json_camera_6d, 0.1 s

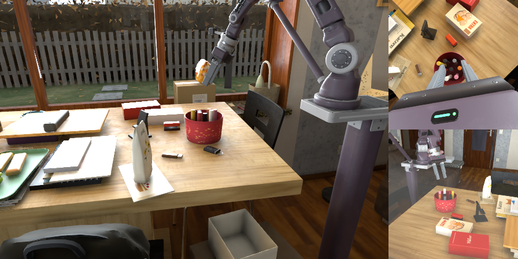R 57 -196 1059, -41 76 50, 40 -34 85, 44. Camera 1211, -1 -93 -37
{"arm": {"position": [0.057, -0.196, 1.059], "rotation": [-0.822, -0.546, 0.165, 0.399, -0.344, 0.850], "gripper": 0.044}}

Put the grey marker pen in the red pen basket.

{"arm": {"position": [0.068, -0.206, 1.050], "rotation": [-0.822, -0.545, 0.165, 0.398, -0.343, 0.851], "gripper": 0.073}}
